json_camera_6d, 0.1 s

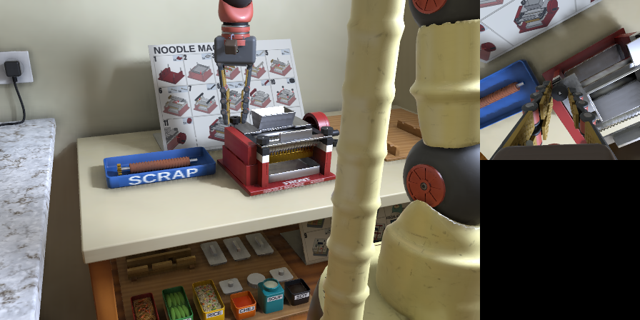R -11 -109 1046, -1 94 35, 100 3 -6, 26. Camera 432, 0 -92 -38
{"arm": {"position": [-0.011, -0.109, 1.046], "rotation": [0.063, -0.350, 0.935, 0.998, 0.030, -0.056], "gripper": 0.026}}

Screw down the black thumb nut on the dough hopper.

{"arm": {"position": [-0.009, -0.111, 1.049], "rotation": [0.576, -0.296, 0.762, 0.818, 0.217, -0.533], "gripper": 0.021}}
